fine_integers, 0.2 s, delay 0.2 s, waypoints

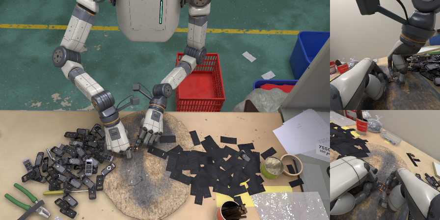R 526 -62 8, -4 25 -97, 98 18 1, 10, tips 18 29 107, 17 64 109, 7 45 63, -10 43 56, -22 42 51. L 512 -33 27, 56 -45 -69, -80 -10 -59, 0, tips 21 -44 80, 17 -46 124, 6 -44 75, -10 -40 67, -22 -39 60. Camera 962 14 980, -53 5 -85, 2 100 5
52591,-6203,767,-18756,-22625,-2579,1032,1800,2919,10673,1745,6374,10871,674,4528,6251,-1049,4329,5563,-2204,4194,5088,51195,-3291,2721,-19216,20282,-11778,0,2141,-4376,8034,1749,-4606,12386,599,-4364,7452,-1011,-3987,6655,-2241,-3879,5955

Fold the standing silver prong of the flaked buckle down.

52409,-6092,675,-18667,-22679,-2557,0,1480,3933,10155,2091,4700,9926,669,4448,6303,-978,4196,5604,-2158,4172,5109,51595,-3298,2921,-19139,20333,-11851,0,2139,-4387,8029,1464,-6151,12772,610,-4316,7508,-1013,-3987,6646,-2227,-3886,5989
